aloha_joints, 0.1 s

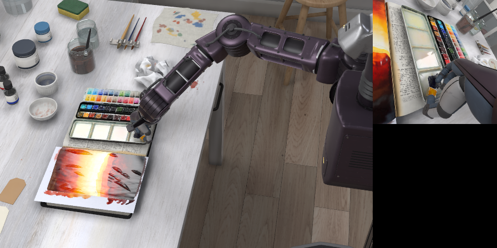R joints 91 22 -123 72 70 -65 107, 605 -153 29, -10 10 -99, 69 -71 -14, 16, tips 14 19 90, 14 60 91, 5 37 62, -9 34 56, -18 32 50. Torso joints 594. Camera 219 948 1324, 16 -66 -73, -98 -20 -3
[1.590, 0.383, -2.140, 1.250, 1.218, -1.136, 1.873, 0.20, 0.014, 0.019, 0.090, 0.014, 0.060, 0.091, 0.005, 0.037, 0.062, -0.009, 0.034, 0.056, -0.018, 0.032, 0.050, 0.594]

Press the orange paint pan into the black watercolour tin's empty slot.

[1.588, 0.382, -2.141, 1.248, 1.216, -1.134, 1.874, 0.20, 0.014, 0.020, 0.090, 0.014, 0.060, 0.091, 0.005, 0.037, 0.062, -0.009, 0.034, 0.055, -0.018, 0.032, 0.051, 0.594]
